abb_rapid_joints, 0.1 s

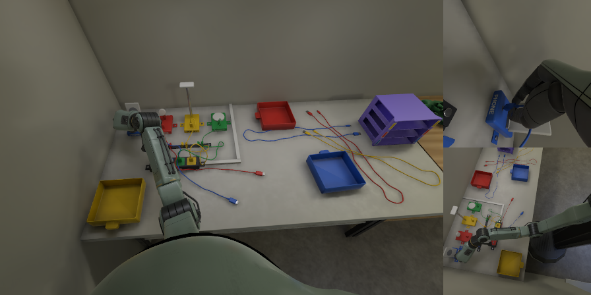R joints -7 33 77 27 -56 -77, 840 165 57, 65 -11 -75, 35 92 17, 0, tips 18 43 149, 22 72 151, 8 54 77, -13 51 68. Torso joints 547. Base. Head -17 51. Camera 102 -22 720, 60 -18 -78, -29 -96 0
MoveAbsJ [-6.8,32.6,77.4,27.3,-55.6,-77.0], vmax, fine, tool0;
g_MoveTo 0.2;
Set_thumb [18.3,43.5,149.0];
Set_index [21.5,71.8,151.0];
Set_middle [8.0,53.7,76.5];
Set_ring [-13.5,51.4,68.3];
Set_torso [546.6];
Set_base [0.0,0.0,0.0];
Set_head [-17.1,51.5];

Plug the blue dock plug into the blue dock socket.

MoveAbsJ [-6.7,32.4,77.7,27.4,-55.7,-77.1], vmax, fine, tool0;
g_MoveTo 0.0;
Set_thumb [20.8,50.9,146.7];
Set_index [22.7,63.0,148.5];
Set_middle [7.8,53.4,76.1];
Set_ring [-13.5,51.4,68.4];
Set_base [-0.2,0.0,0.0];
Set_head [-16.9,51.5];
